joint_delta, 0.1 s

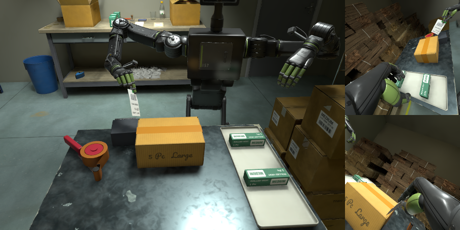R joints 55 114 -78 121 32 32 57, 383 -364 225, 58 46 -68, 59 34 73, 0, tips 9 41 122, 17 46 124, 6 45 62, -10 43 56, -22 42 51. L joints 101 80 -73 117 113 -68 3, 396 249 299, 0 -21 -98, -76 64 -14, 44, tips 15 -17 124, 21 -76 125, 4 -76 125, -13 -77 121, -28 -79 109. Torso joints 372. Base. Camera 1297 -122 680, -85 -7 -53, -8 100 0

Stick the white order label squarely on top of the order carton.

R427394605399397594613500t508511496i503489495m500500500r500500500l501499500 L500500500500500500500501t500500500i500500500m500500500l500500500 B500500500
